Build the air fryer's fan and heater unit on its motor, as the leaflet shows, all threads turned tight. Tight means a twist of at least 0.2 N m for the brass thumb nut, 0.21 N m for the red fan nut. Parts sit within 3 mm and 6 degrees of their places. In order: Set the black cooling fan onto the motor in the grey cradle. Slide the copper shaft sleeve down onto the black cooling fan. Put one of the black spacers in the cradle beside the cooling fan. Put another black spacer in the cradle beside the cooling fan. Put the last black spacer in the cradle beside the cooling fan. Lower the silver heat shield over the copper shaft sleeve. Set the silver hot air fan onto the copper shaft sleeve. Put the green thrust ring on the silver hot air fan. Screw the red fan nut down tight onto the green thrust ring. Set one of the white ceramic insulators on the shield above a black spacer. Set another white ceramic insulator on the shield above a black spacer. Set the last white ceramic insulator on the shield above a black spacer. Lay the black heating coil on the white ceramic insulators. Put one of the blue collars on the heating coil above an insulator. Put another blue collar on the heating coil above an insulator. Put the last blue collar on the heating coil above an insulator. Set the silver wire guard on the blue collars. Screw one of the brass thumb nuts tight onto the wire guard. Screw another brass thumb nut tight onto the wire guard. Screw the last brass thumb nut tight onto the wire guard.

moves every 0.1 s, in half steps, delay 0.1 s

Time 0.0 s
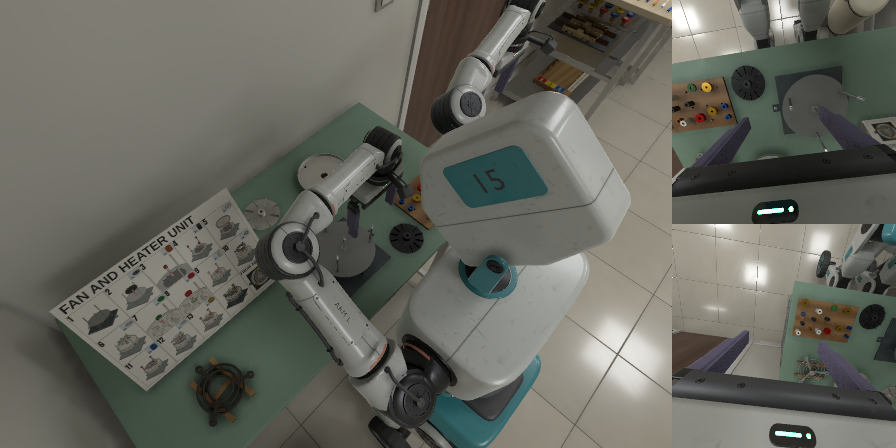C559 R603685459500600500429500429128e562637399 L524711382500600500429500429128e482638320

hold
R500496500 L500496500
R500484500e500484500 L500484500e500484500
R500470500e500468500 L500470500e500468500
R500460500e500460500 L500458500e500460500
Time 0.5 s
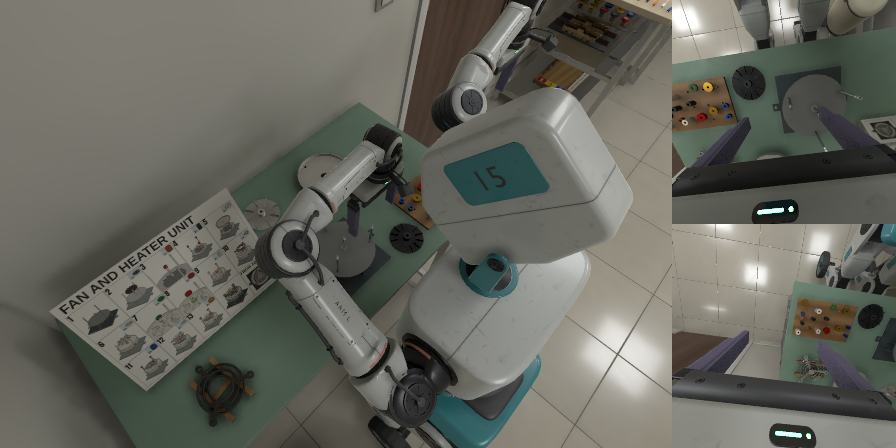C559 R603681459500600500429500429128e562633399 L524708382500600500429500429128e482634320

R500450500e502458500 L500450500e502458500
R500450500e504458500 L500452500e502458498
R500462500e500462500 L500462500e500462500
R500466500e498462500 L500466500e498462502
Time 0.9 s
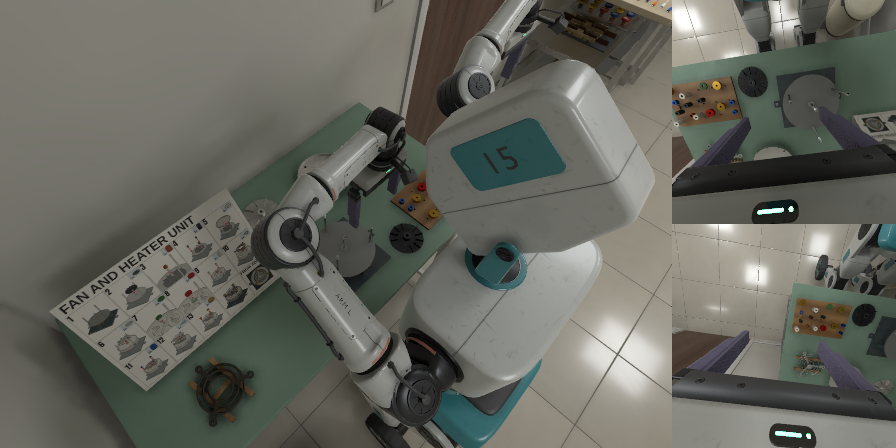C559 R603672459500600500429500429128e563626399 L524698382500600500429500429128e482627320

R500462500e500458500 L500462500e500460500
R500458500e500460500 L500458500e500460500
R500458500e500460500 L500460500e500460500
R500462500e500460500 L500462500e500460500
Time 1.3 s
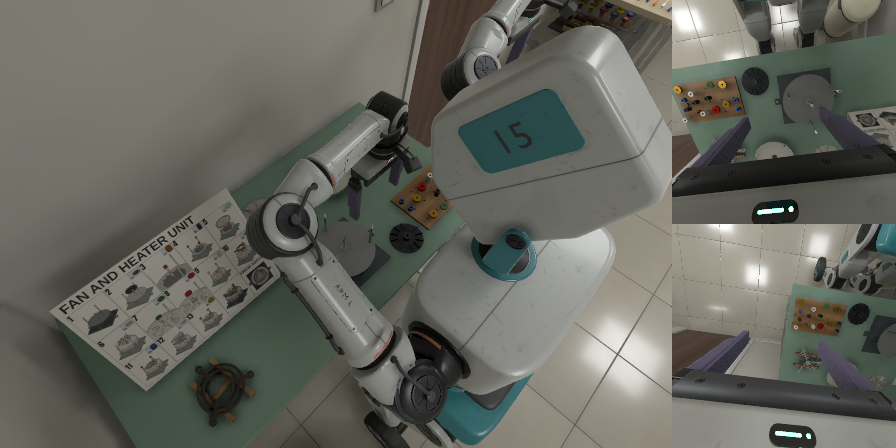C559 R603663459500600500429500429128e563617399 L524689382500600500429500429128e482618320

R500462500e500462500 L500462500e500460500
R500468500e498464500 L500468500e498462500
R500480500e496472500 L500480500e498472502
hold
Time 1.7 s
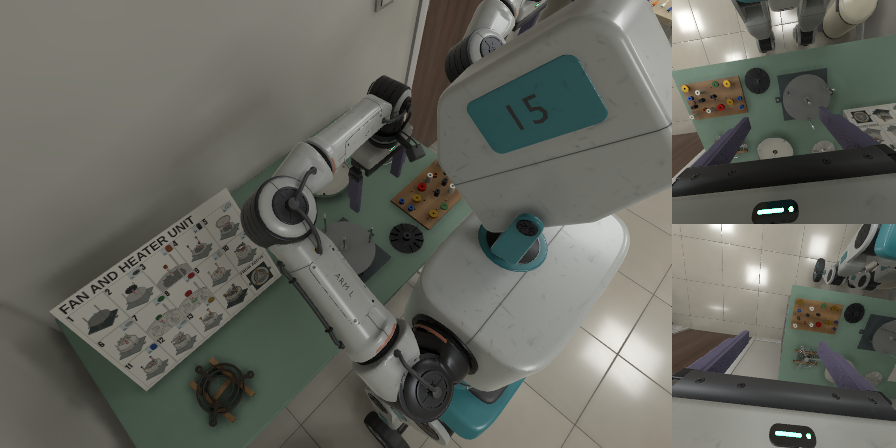C559 R603655459500600500429500429128e563609399 L524682382500600500429500429128e482610320

L500500500
hold
hold
hold
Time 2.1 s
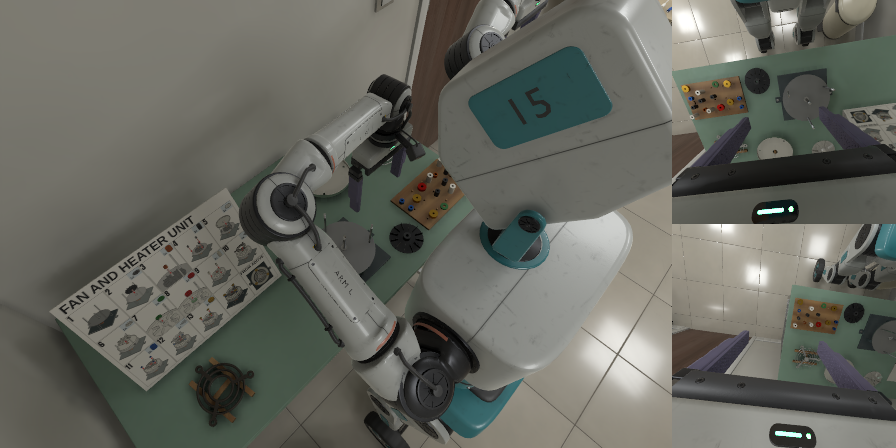C559 R603655459500600500429500429128e562607399 L524682382500600500429500429128e482608321

hold
R502500500
R506500501500500498500
R512502501500498496500
R518504502499498494500e497512510
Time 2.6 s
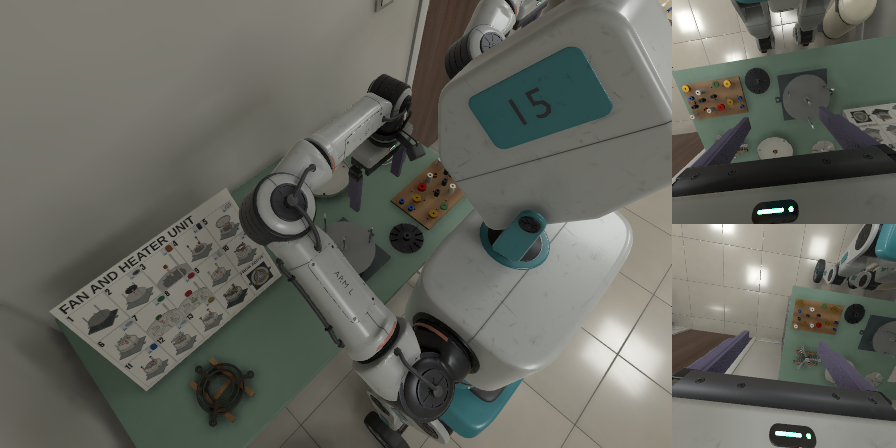C559 R604655459501600500429501429128e562607399 L524682382500600500429500429128e482608320

R524504501499498494500e498516514
R528504501499496492500e500516514
R532504501499496490500e498520514
R536504500499496488500e498524516
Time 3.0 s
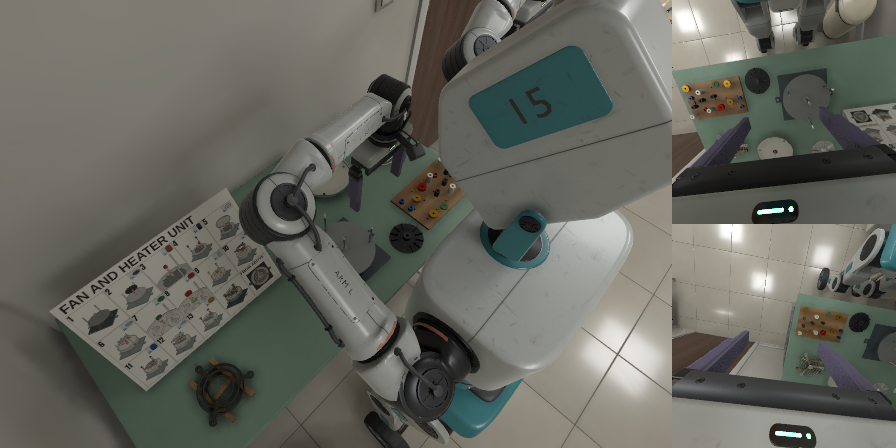C559 R611656459508600499432505427128e562611403 L524682382500600500429500429128e482608321

R542502500499494486500e498528518
R548500499498492482500e498530520
R552498496498492480500e499534524
R554496494496492480500e499538524
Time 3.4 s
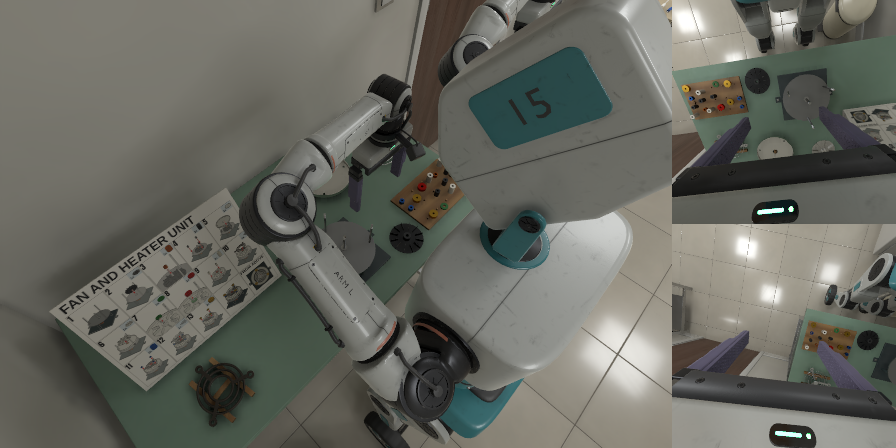C559 R621656459520598499437512423128e561618407 L524681382500600500429500429128e482608320

R556494494494492479500e501542524
R557490492493490475500e501546524
R559484490491488473500e503552526
R559476488489486471500e507554527
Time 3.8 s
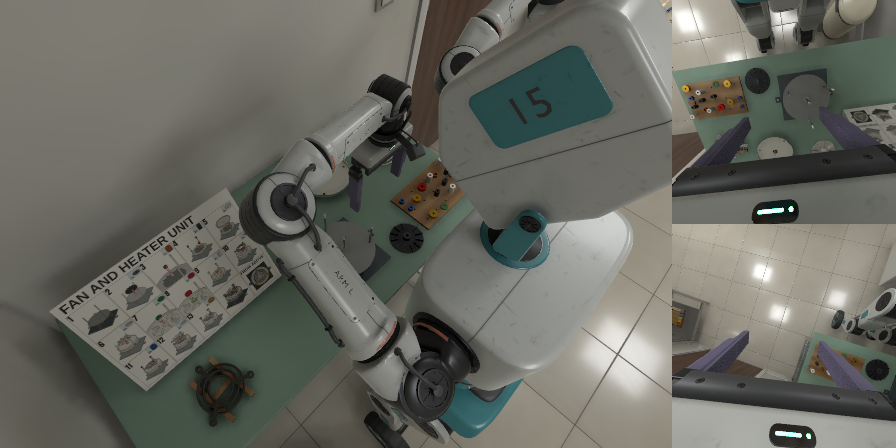C559 R633655457536593497445518419128e562625411 L524682382500600500429500429128e482608320

R557470486486486467500e507556523
R553464484486486465500e509562523
R548458483482486464500e510568521
R540452484478484462500e516570522
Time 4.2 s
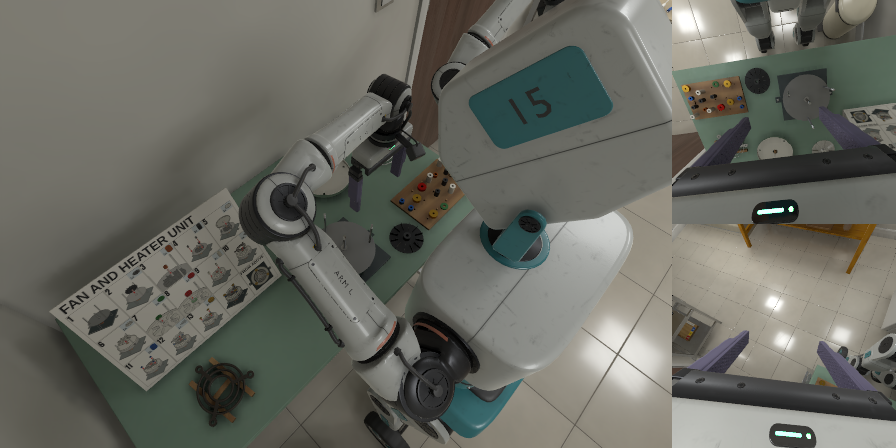C559 R645647454558581493459522411128e563638417 L524681382500600500429500429128e482608320

R532444482476484460500e520572520
R522438484475484456500e522576516
R510434485475486454500e530582515
R499430486477490454500e536574514
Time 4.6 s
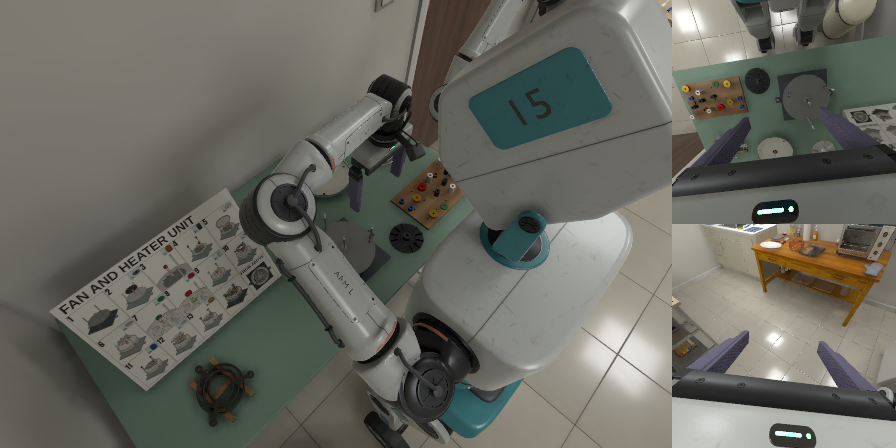C559 R651634451582556489477515404128e567654421 L524682382500600500429500429128e482608320

R489432489485496455500e541572512
R479436492501500456500e550566513
R474442497521502455500e560560514
R472448499546502459500e568548517
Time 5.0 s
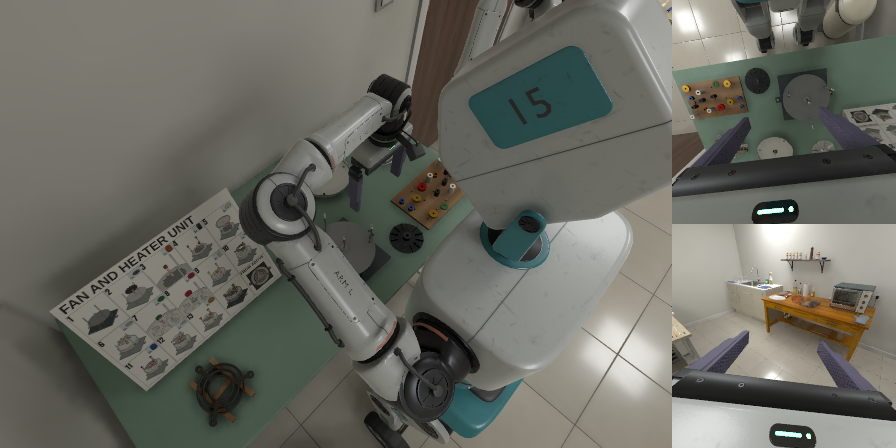C559 R648619448596524490485517403128e577670424 L524682382500600500429500429128e482608320

R472454503567498465500e572534518
R475460507575492470500e570520519
R477464509576488474500e568512517
R473462513574484474500e570506515
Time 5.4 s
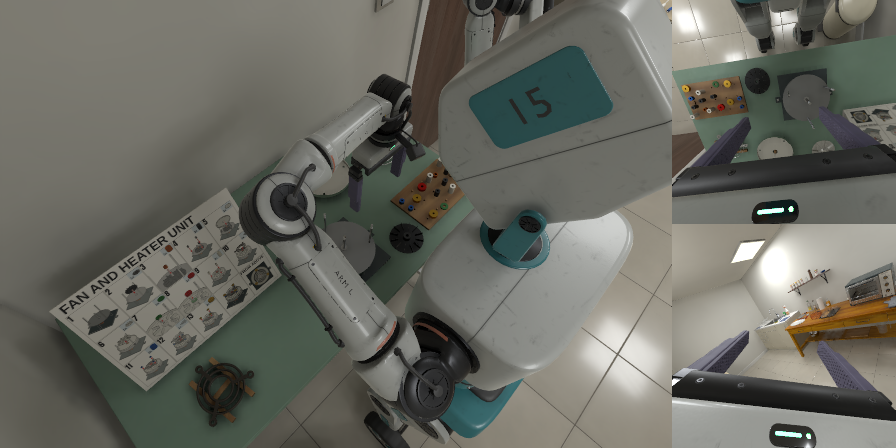C559 R641609449600501499499565424128e592678428 L524682382500600500429500429128e482608320

R460454520571476464500e578504512
R438442527557470448500e593506508
R411436534527470429500e605506503
R385440538490484411500e612504494
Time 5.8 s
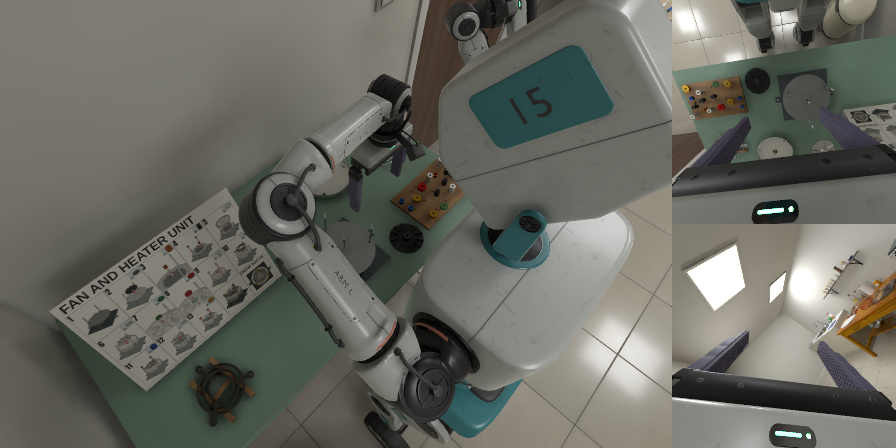C559 R630598454593465513537586465128e610679431 L524682382500600500429500429128e482608320

R364454541464510393500e615498486
R352476542451536385500e616488479
R353500538455558384500e612478474
R363520533468570387500e602462473
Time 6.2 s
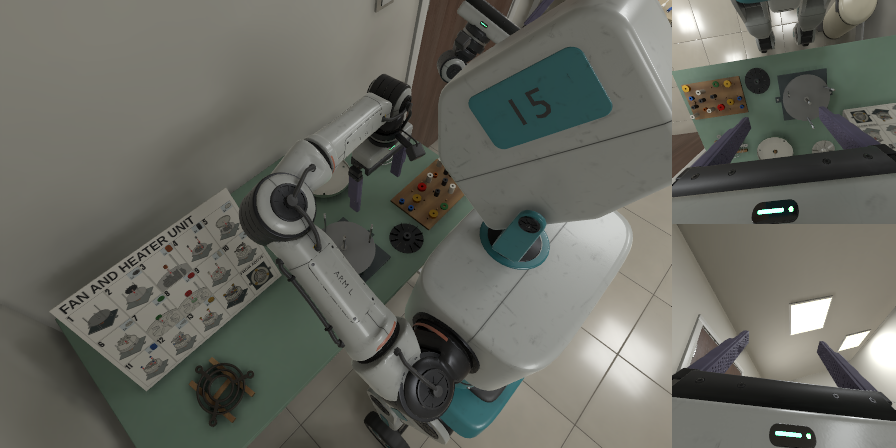C559 R595591464533409524575510435128e641677427 L524681382500600500429500429128e482608320

R370540528480574389500e594450472
R376562525492574390500e582440473
R382582525506572391500e572430474
R392604522518568389500e560418476
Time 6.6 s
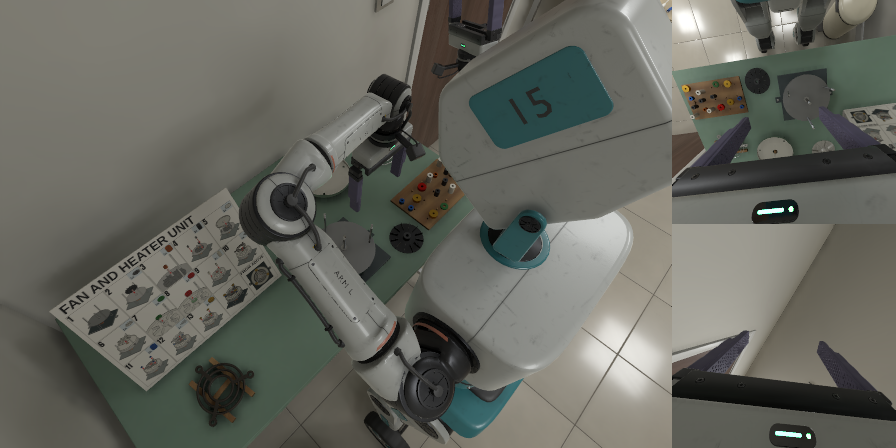C559 R571602469475408530524464410128e655669423 L524682382500600500429500429128e482608320

R405624518528562386500e548404475
R423632514540556387500e537396474
R442626504555546394500e520390480
R459610492568532400500e502386484
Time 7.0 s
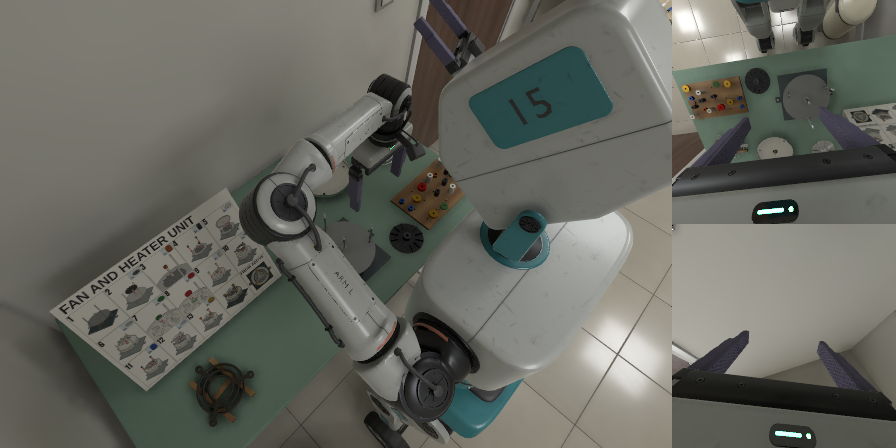C559 R551630473424444534459500409128e666649417 L524681382500600500429500429128e482608320

R466580467585516410500e490390483
R477534434592498436500e492418481
R488496403577480472500e506464481
R498474386560468498500e519508486
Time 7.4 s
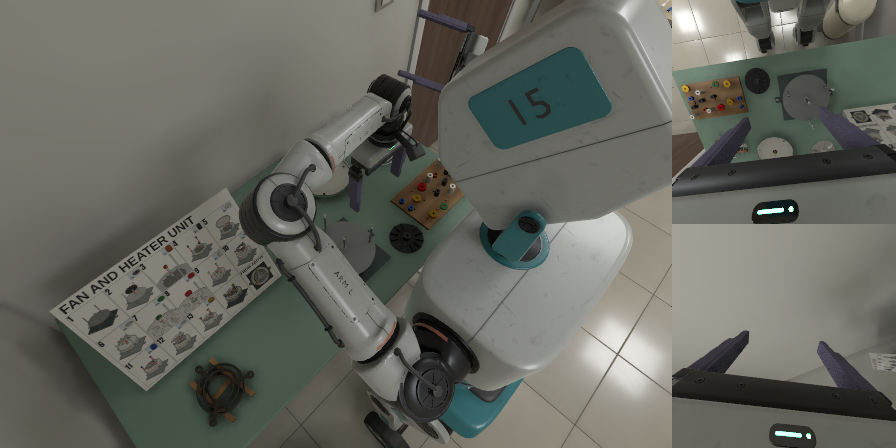C559 R545643459403477512474578442128e666626413 L524681382500600500429500429128e482608320

R505472375547462509500e521536492
R506478369538458514500e518548498
R508486366534454514500e513552505
R512498366533452511500e505554510
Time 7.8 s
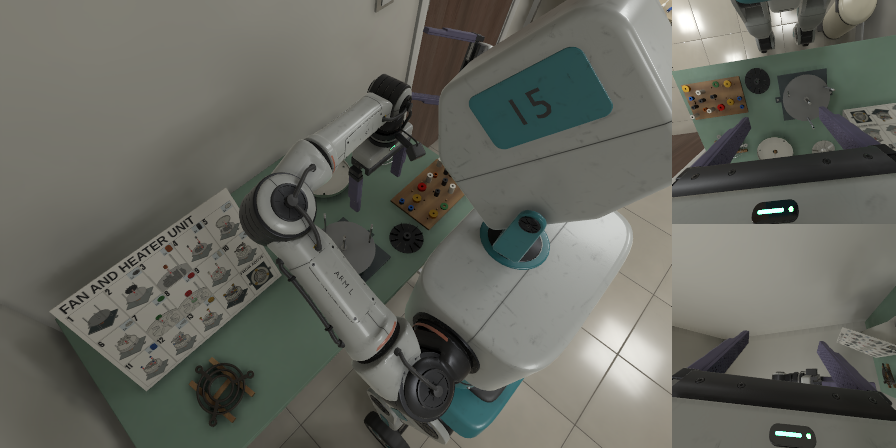C559 R546638431408472475482592464128e670634411 L524681382500600500429500429128e482608320

R514508368535454510500e499550512
R518520371537454508500e496548515
R521530379539454504500e488546519
R524540389538454502500e482540524
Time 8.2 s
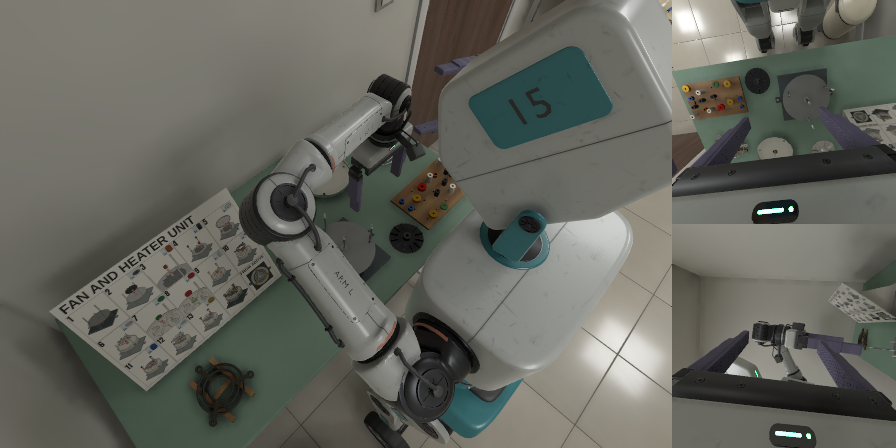C559 R550642406421478442485597484128e670642413 L524682382500600500429500429128e482608320

R528550401540456500500e476534523
R529560412542458500500e476532523
R530566426544462497500e476526523
R530570442544464495500e472516523 Le500500500
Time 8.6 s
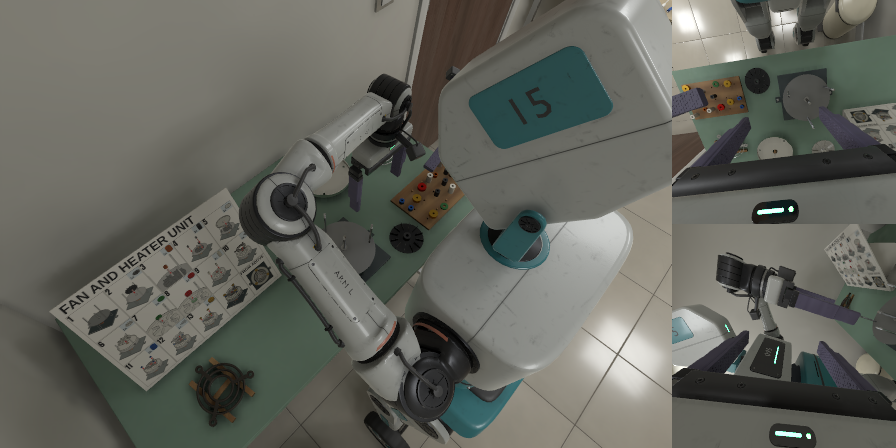C559 R557656383447505415486598514128e664651419 L524681382500600500429500429128e482608321

R530572457546466495500e471510525
R531578467550466493500e467506526
R526574483548470493500e469500525
R522570498548474493500e468494524
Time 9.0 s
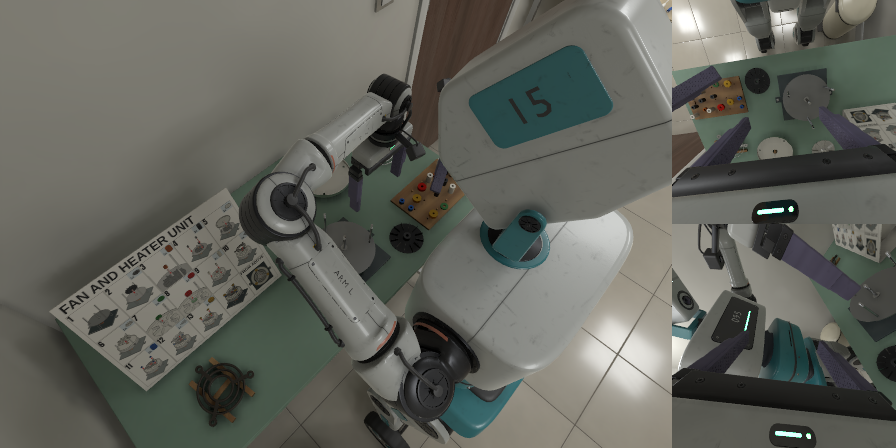C559 R563672376470537412483589543128e658652424 L524682382500600500429500429128e482608321

R519564510548478493500e470494519
R516560520545480491500e472494519
R513554531543482491500e472490519
R510548537544486493500e476486517
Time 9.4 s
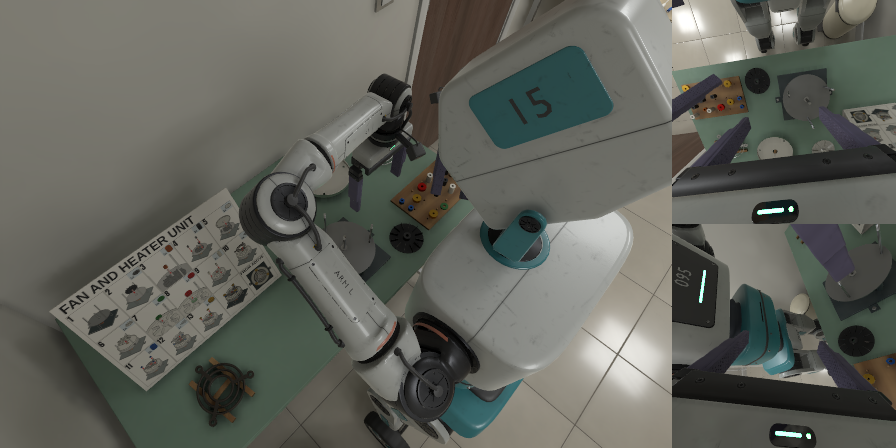C559 R567686381486567427478570568128e651650428 L524681382500600500429500429128e482608321

R509540543542488494500e477484511
R507532548540488494500e477482511
R503526550540490496500e477480509
R501520550538492496500e483482508
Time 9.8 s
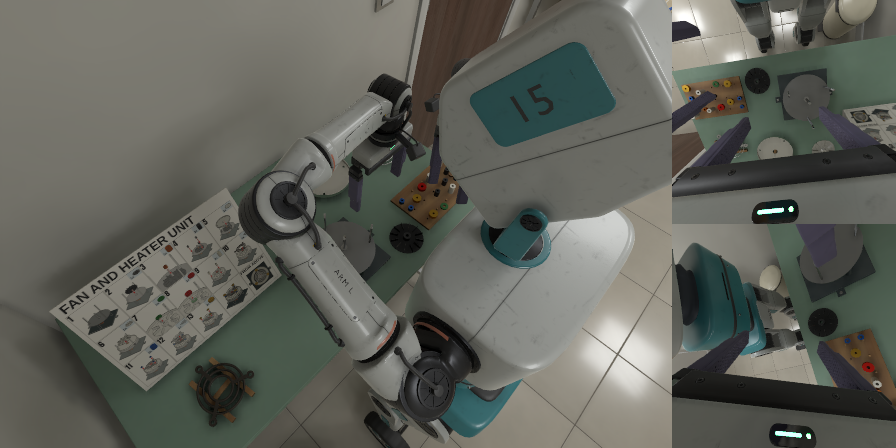C559 R568693391494587451474546585128e646646430 L524682382500600500429500429128e482608321

R501514550536494496500e485480506
R499508548532496497500e485482506
R499504546530498497500e484482504
R497500543528498497500e484480504
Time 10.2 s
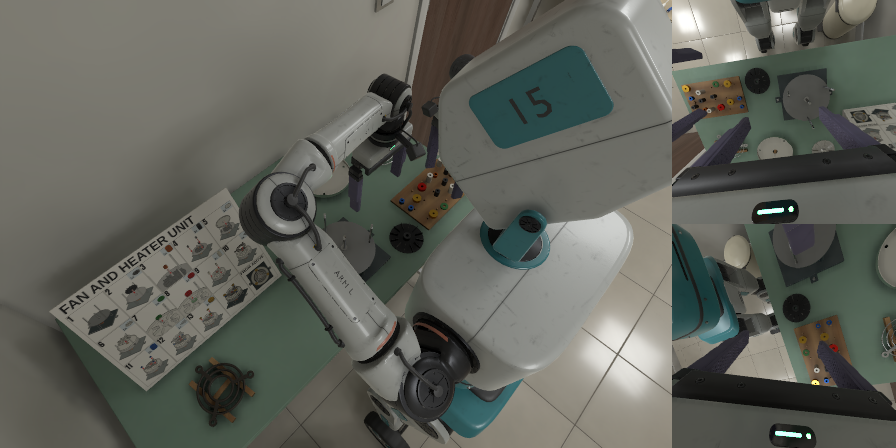C559 R568695401498596472472527592128e643643431 L524681382500600500429500429128e482608320

R498498540524498497500
R498496536522498498500
R497496530520498498500
R497494526516498500500
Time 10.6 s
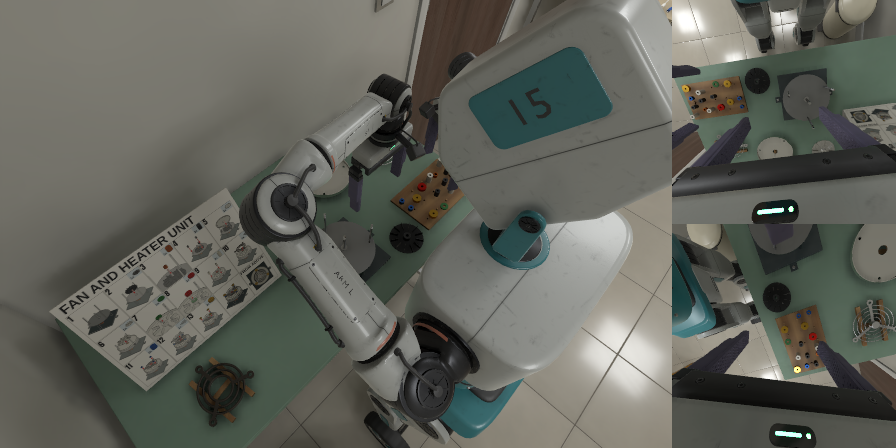C559 R567695409500599490471510595128e640640432 L524681382500600500429500429128e482608320

R498494522512500501500e498486498
R500496516510500499500
R499498510508500499500
R499500506
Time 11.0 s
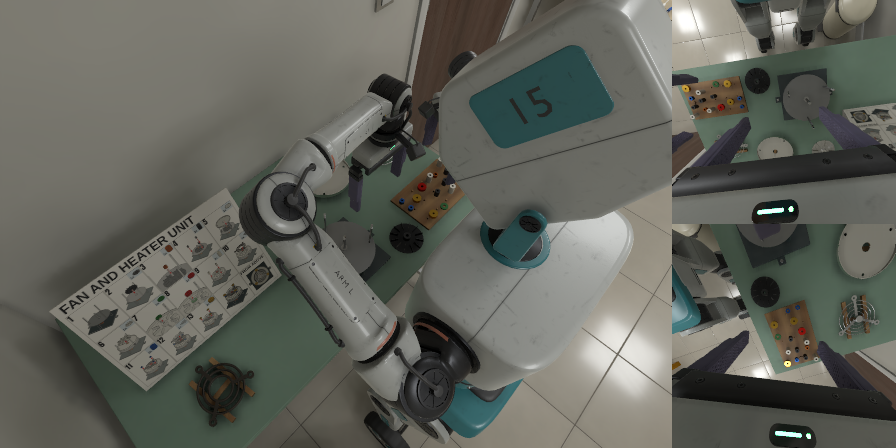C559 R567694414500600500471500596128e639638432 L524682382500600500429500429128e482608321

hold
hold
hold
L498492498
L496488496500498500460
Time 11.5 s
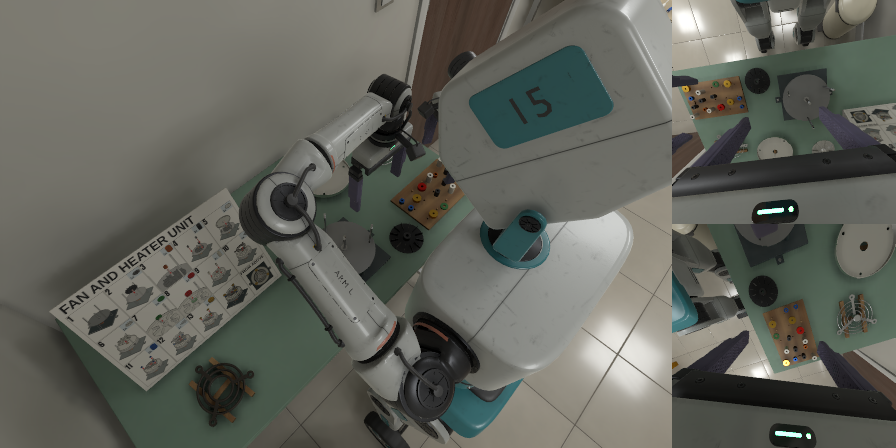C559 R567694414500600500471500596128e639638432 L524682382500600500429500429128e482608321

L483496490500488500460
R500500498500500500460 L468508479500472500460
R495510492500500500460 L450520469500442500500
R490526483500500500460 L440530462500416500460e470488449
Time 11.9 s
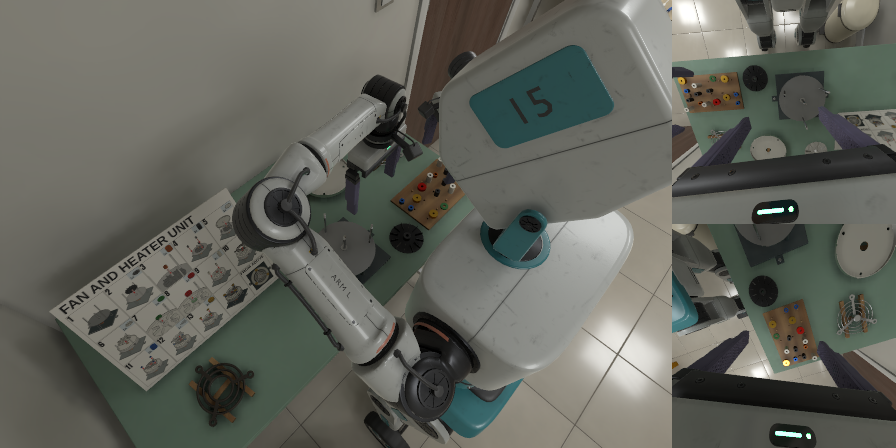C559 R567694414500600500471500596128e639638432 L520681380500600500437500422116e479607317

R483550470 L429538455500406500460e470488441
R475572456500502500460 L420542450500402500460e469492437
R470588447500502500460 L416544447500400500460e469496435
R468596441500502502460 L416544447500400500460e473498437
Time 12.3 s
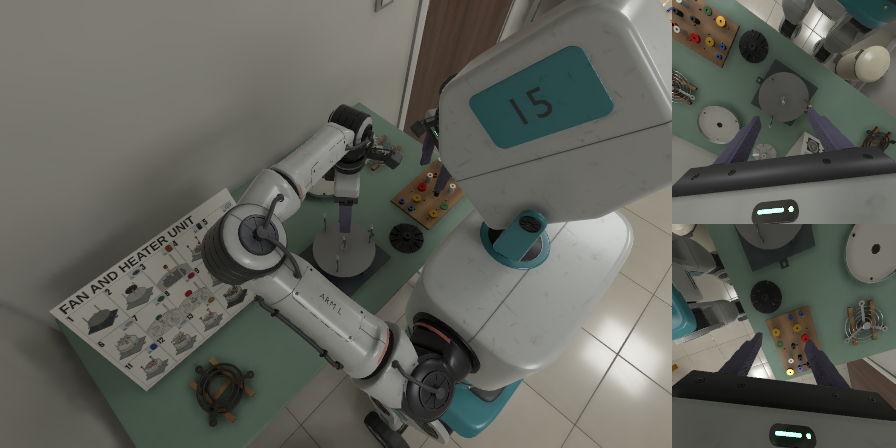C559 R563705408500600500471500596071e633640434 L505689370500600500502500400087e472605304

R467596439500502502476 L418544448498400500461e477500440
R470594441500502500500 L418544448498398500500e480504444
R472584449500504500500 L416544447500400500500e467526439
R477570458 L416544447500400500500e453556435
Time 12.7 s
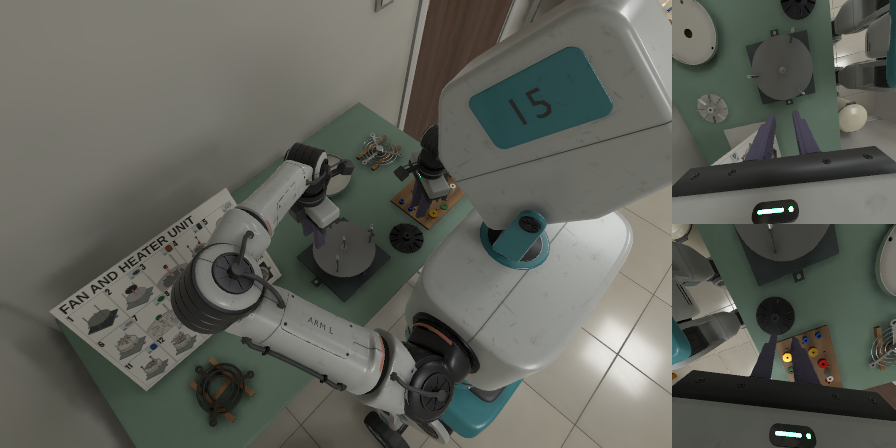C559 R556729393501600500473500596027e612649437 L484700357500600500578500438026e464608286

R485548473 L418544446498400500500e455568434
R493530487 L418544448498400502500e463568434
R497516494 L416544449498400502500e471566435
R498508498 L416544449500398502500e479566436
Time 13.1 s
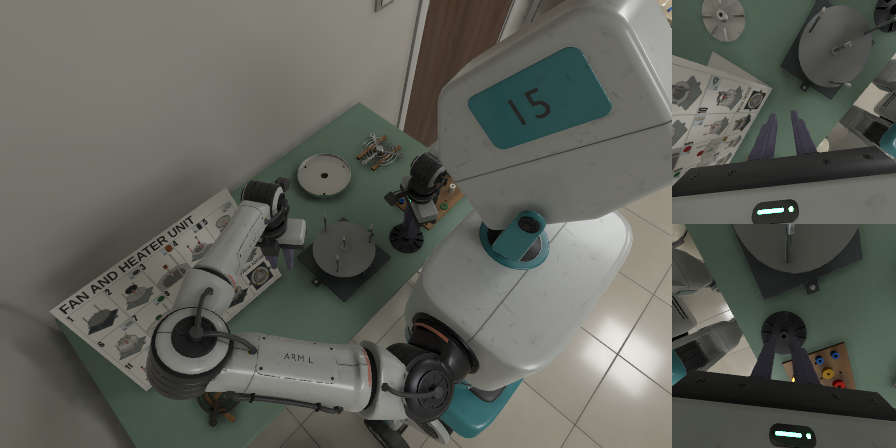C559 R553738388501600500474500597027e607654437 L465710345501600500599499511026e456623271

L418544446500398502500
L418544448498400500500e495546450
L427538456500406500500e498540460
L437534460500412502500
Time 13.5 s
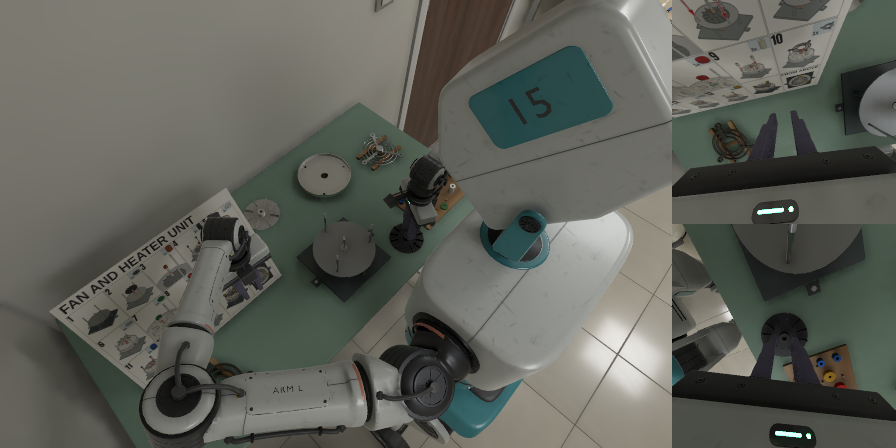C559 R553739388500600500474500597027e607654437 L449719334501600500570499571026e454632262

L450528469498430502500
L463524476498450500500
L474520483500474502500
L483516490500492502500
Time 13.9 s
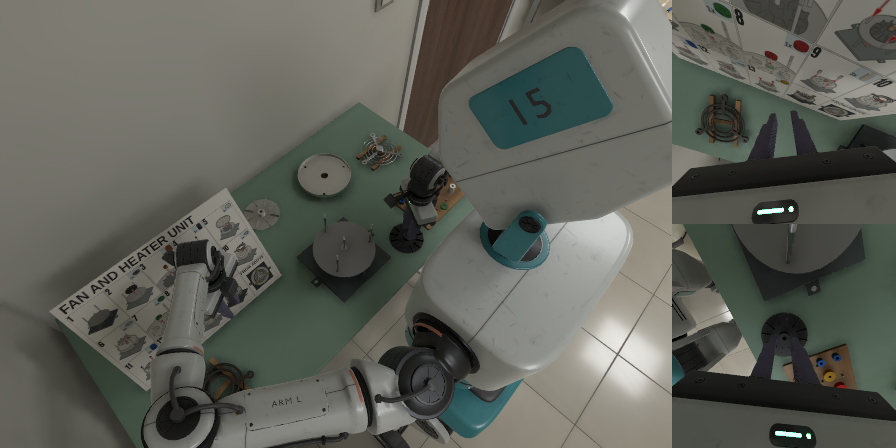C559 R553739388500600500474500597027e607654437 L438726327501600500523500597026e454637257

L491512495e499512494
L496508498e499514494
hold
hold
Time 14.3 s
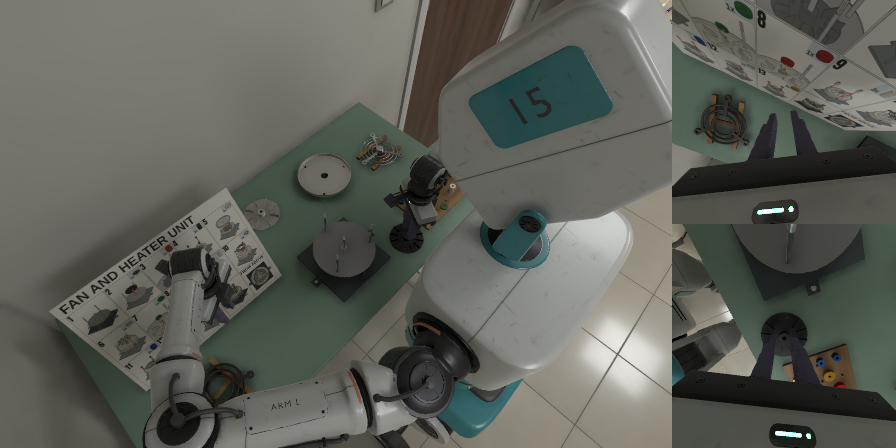C559 R553739388500600500474500597027e607654437 L435729325500600500519500598026e454639256

hold
hold
R500514500
R500528500
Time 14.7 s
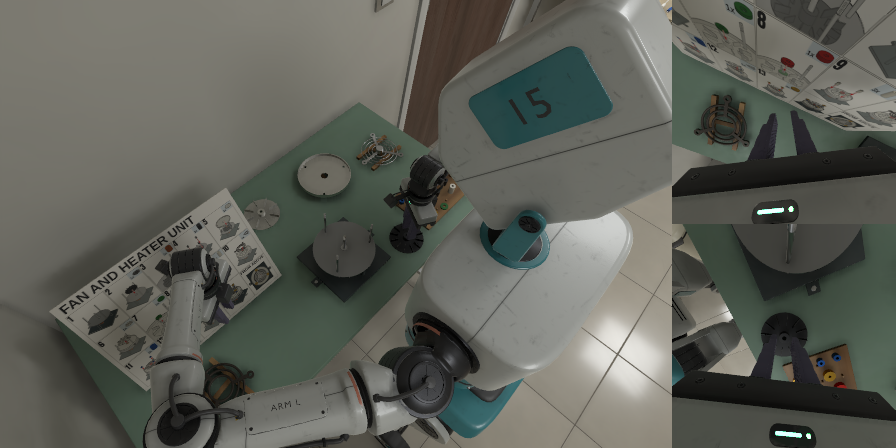C559 R552739388500600500474500597027e607654437 L435729325500600500519500598026e454639256

R500532502500500502500
R500528502
R500518500
R500508500
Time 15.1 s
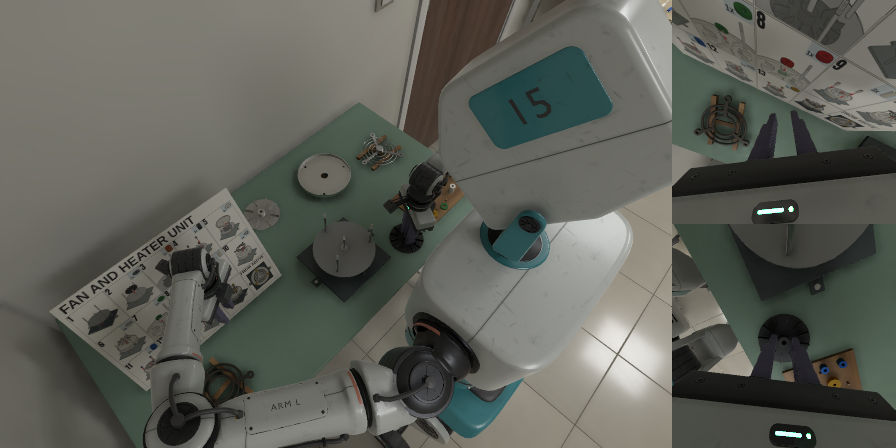C559 R553746388500600500474500597027e607658436 L435728325500600500519500598026e454639256

R500504500
hold
hold
R500498500500500500474
hold
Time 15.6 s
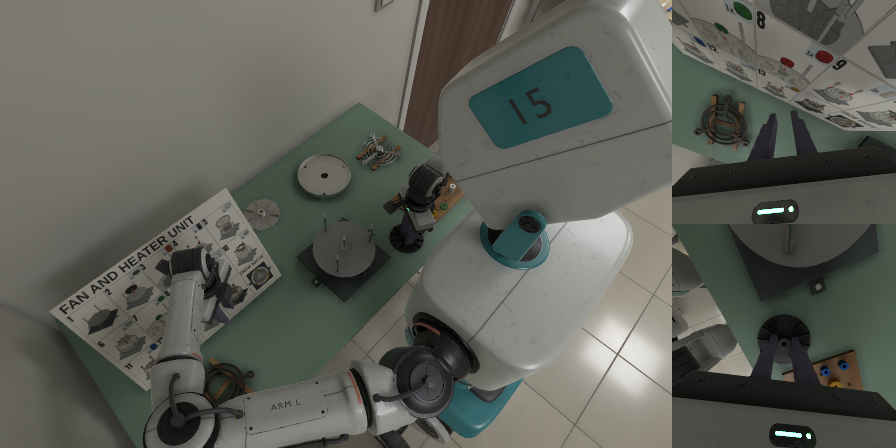C559 R553747388500600500474500597027e607659436 L435728325500600500519500598026e454639256

R500500500
hold
hold
hold
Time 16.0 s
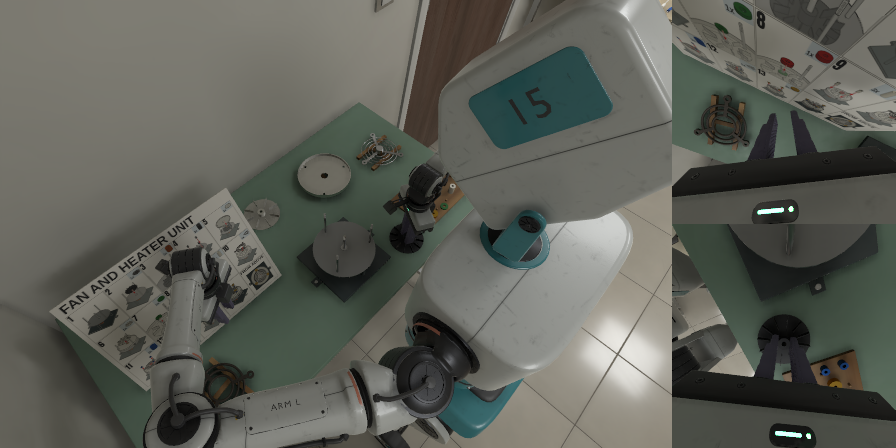C559 R553746388500600500474500597020e607659436 L435728325500600500519500598026e454639256

hold
hold
R500486500
R498466500
R487438495e490460503
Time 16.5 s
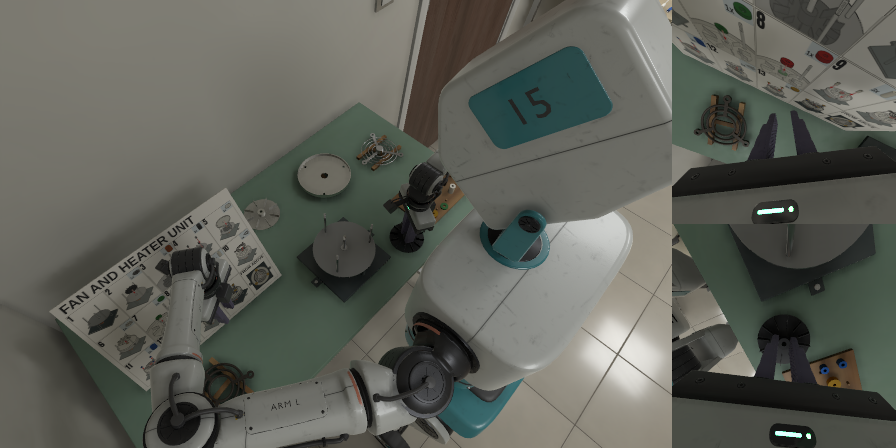C559 R552743388499600500474500597020e607657436 L435729325500600500519500598026e454639256

R475416493
R464400488
R456392485
R450392483
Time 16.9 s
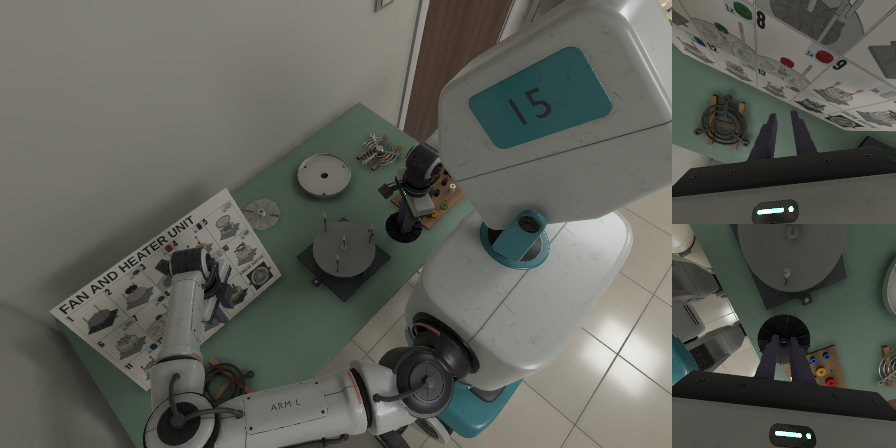C559 R545721385499600500474499597020e600645436 L435729325500600500519500598026e454639256

R446400482
R433428477
R419460472e422472470
R404484468e411482461
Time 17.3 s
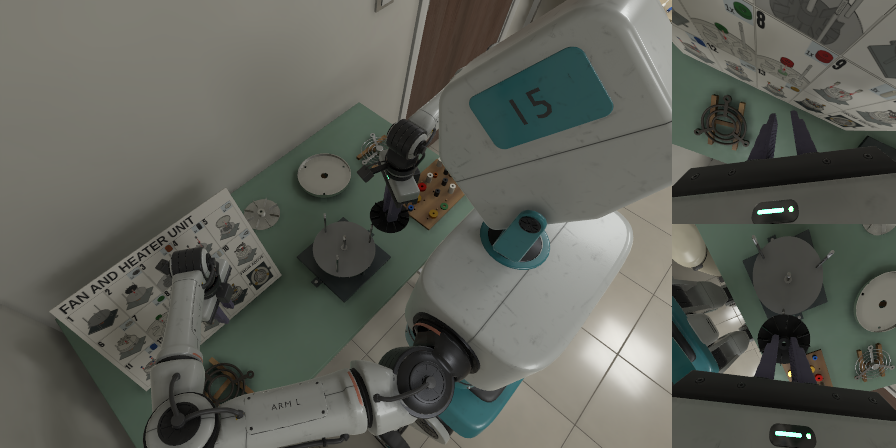C559 R530705380500600500474500597020e586636430 L435728325500600500519500598026e454639256

R398496467
R416502471
R438508481
R454526487
